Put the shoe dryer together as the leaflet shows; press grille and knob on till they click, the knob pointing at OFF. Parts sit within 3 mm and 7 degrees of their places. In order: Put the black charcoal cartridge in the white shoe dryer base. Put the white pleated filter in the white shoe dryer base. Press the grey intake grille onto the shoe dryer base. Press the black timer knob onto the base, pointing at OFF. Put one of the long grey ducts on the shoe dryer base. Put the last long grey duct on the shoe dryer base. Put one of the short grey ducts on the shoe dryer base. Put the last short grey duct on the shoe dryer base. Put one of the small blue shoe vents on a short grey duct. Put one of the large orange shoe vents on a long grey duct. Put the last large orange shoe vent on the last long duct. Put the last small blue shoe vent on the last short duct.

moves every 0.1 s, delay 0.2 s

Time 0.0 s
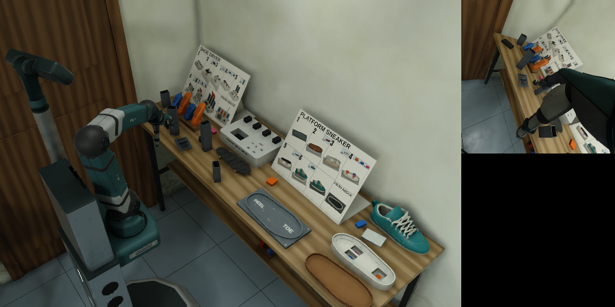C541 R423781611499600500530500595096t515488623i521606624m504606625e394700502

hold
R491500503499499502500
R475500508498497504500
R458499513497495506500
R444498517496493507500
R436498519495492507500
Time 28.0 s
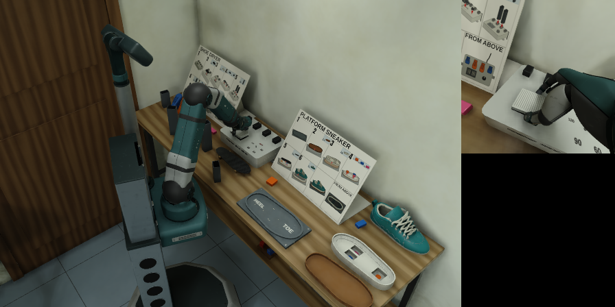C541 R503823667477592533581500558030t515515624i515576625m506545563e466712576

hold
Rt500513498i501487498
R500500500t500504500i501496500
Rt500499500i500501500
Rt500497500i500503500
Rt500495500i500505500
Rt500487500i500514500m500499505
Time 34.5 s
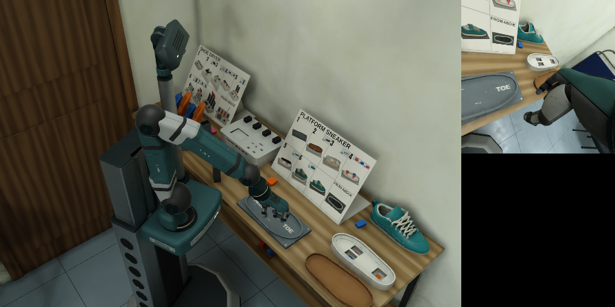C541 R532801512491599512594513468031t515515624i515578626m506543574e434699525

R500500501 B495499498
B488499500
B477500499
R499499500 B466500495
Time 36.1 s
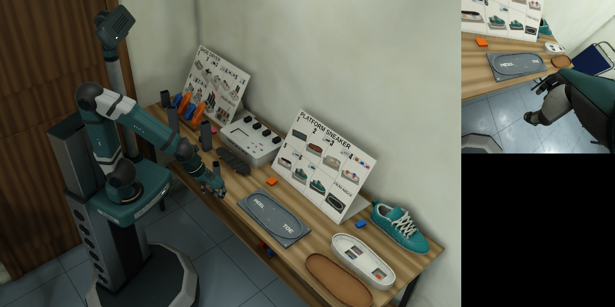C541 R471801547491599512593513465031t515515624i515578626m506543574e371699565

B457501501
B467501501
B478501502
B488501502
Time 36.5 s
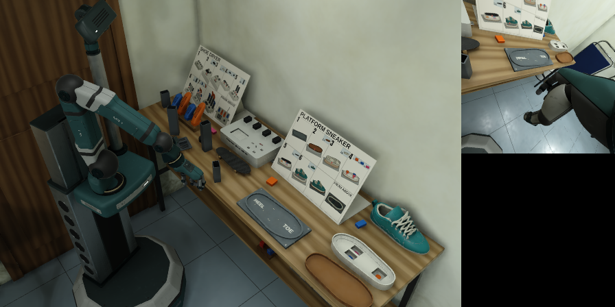C541 R453800558491599512593513465031t515515624i515578626m506543574e355699575

B496501504
B500501509
B501501517
B501501526
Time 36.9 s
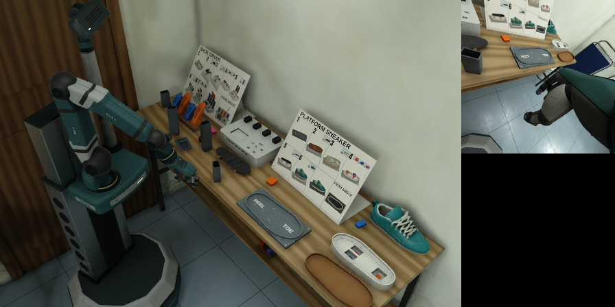C541 R450801561491599512593513466031t515515624i515578626m506543574e353699577

R500500501 B500501534
B500501542
B500501549
B500501557
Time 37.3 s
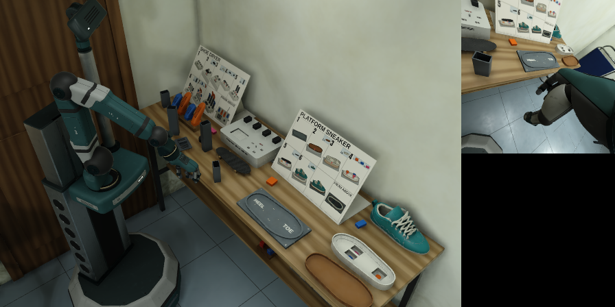C541 R452801569490599512596513473031t515515624i515578626m506543574e354699577

B500501563
B500501569
R500500501 B500501574
B500501578
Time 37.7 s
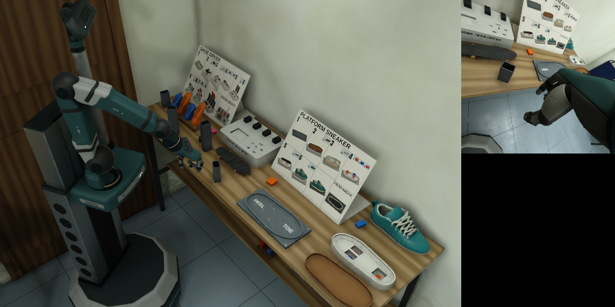C541 R453801586488599510599513490031t515515624i515578626m506543574e355699577

B500501582
B499501585
B499501587
B499501587
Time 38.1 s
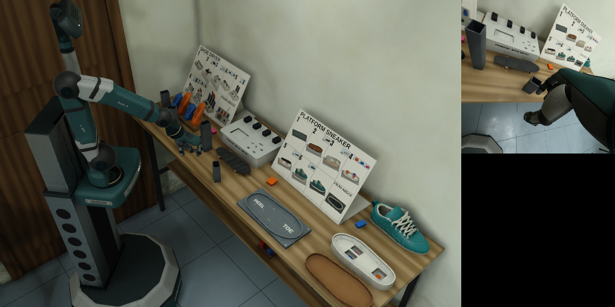C541 R449801609486599507598513512031t515515624i515578626m506543574e356699578

B500501587
B500501587
B500501585
B499501582
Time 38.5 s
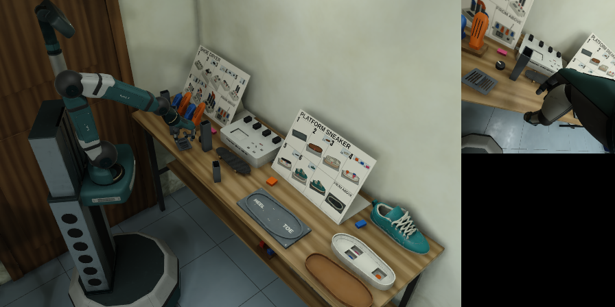C541 R440801633485599503592513537031t515515624i515578626m506543574e357699580

B499502578
B499502575
B499502570
B499502564
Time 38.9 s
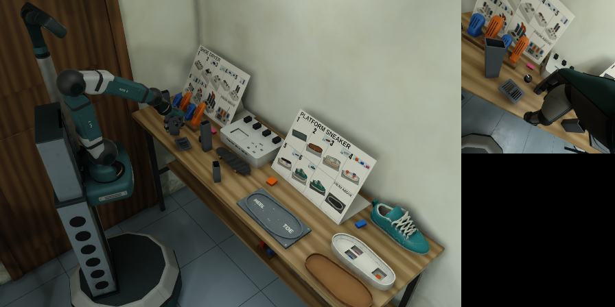C541 R426801652485599500581513557031t515515624i515578626m506543574e358699581

B499502557
B499502550
B499502542
R500499499 B499502535
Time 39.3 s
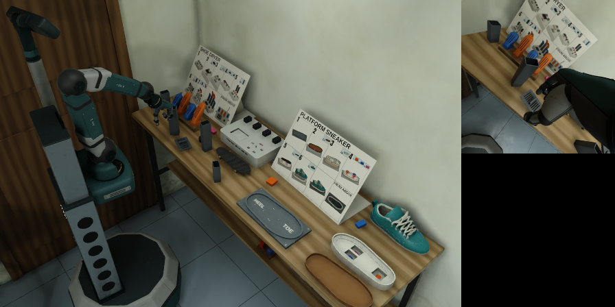C541 R412801664485599497570513571031t515515624i515578626m506543574e358699582

B499502527
B499502519
B499502510
R501500500
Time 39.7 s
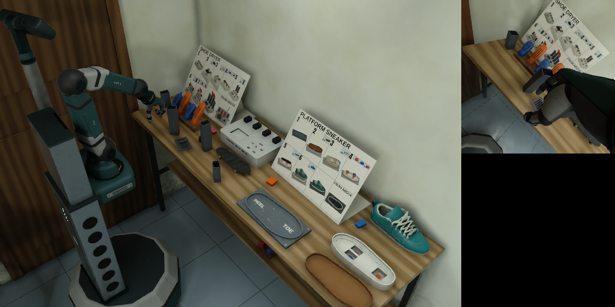C541 R404800669485599496563513577031t515515624i515578626m506543574e358699583

hold
hold
R502501500500501500500 B500500500
R513506497502506500500
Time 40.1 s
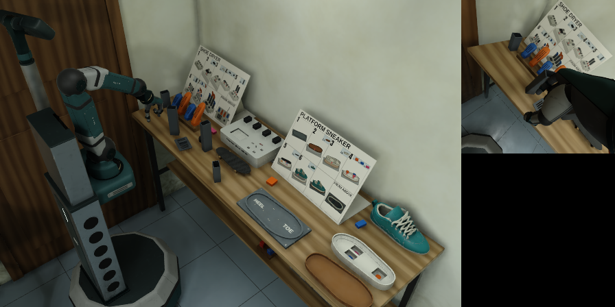C541 R403800670485599495562513577031t515515624i515578626m506543574e357699583

R528513495505512499500
R543519492508518499500
R553523489509522499500
R556527488508522498500
